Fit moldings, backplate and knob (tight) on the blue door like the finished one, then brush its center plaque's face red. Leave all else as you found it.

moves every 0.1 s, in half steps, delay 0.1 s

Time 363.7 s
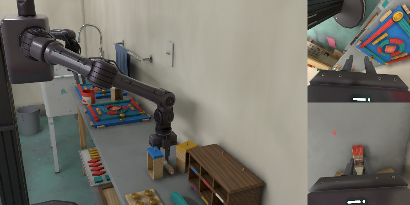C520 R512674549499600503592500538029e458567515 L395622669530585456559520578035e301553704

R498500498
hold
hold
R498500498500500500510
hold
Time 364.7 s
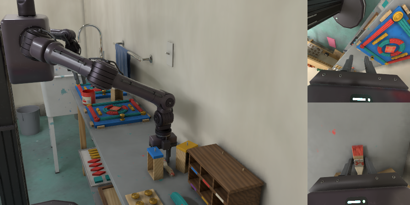C520 R512674549499600503592500538039e458567515 L395623669530585456559520578035e301553704

R497462505
R494444511
R489432522
R484426529e505466491
R483424533
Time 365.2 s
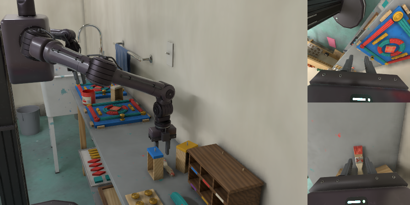C520 R511664551499600503592500538039e457562511 L395622669530585456559520578035e301553704

R484432531
R488444526
R492462517
R495482507
hold
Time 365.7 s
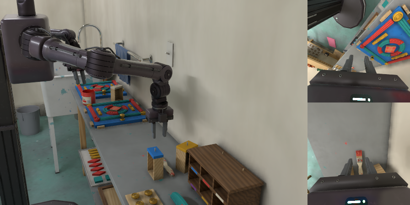C520 R508647559499600503592500538039e458555509 L395623669530585456559520578035e301552704

hold
hold
hold
hold
hold
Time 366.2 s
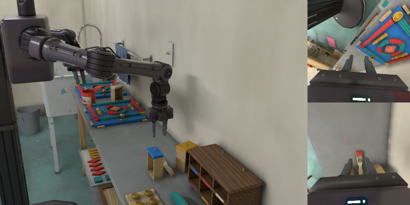C520 R508647559499600503592500538039e458555509 L395622669530585456559520578035e301552704

hold
hold
hold
hold
hold
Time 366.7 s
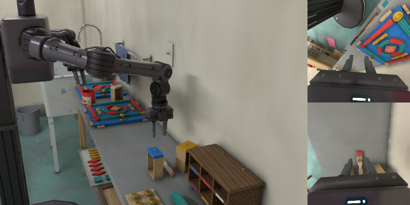C520 R508647559499600503592500538039e458555509 L395622669530585456559520578035e301552704

hold
hold
hold
hold
hold
